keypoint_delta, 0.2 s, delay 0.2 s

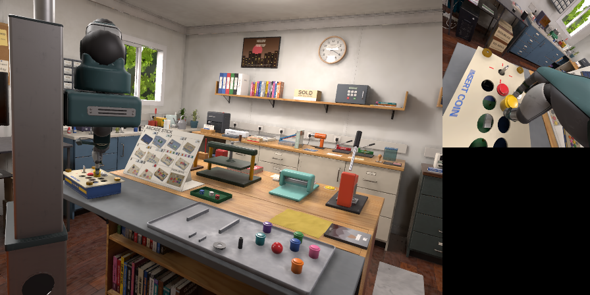R -522 362 1268, 0 100 0, -37 0 93, 16, tips 15 24 124, 15 67 125, 7 45 63. Base. Camera 452, 1 16 99, 100 -9 0

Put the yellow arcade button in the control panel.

R500503500494500514505500486t503521493i503480494m500500501 B500500500
